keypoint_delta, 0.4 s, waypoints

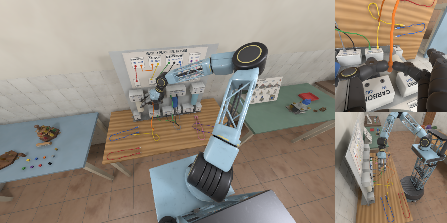R -131 692 666, -37 92 7, -91 -35 -22, 6, tips 0 -18 157, 30 94 176, 0 12 160, -30 94 176. Base. Head -16 50. Camera 1892, 0 77 64, 100 0 0

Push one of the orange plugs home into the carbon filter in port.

R523550575445476492461472494t500518488i500498501m500474482r500499500 B500500500 E500500
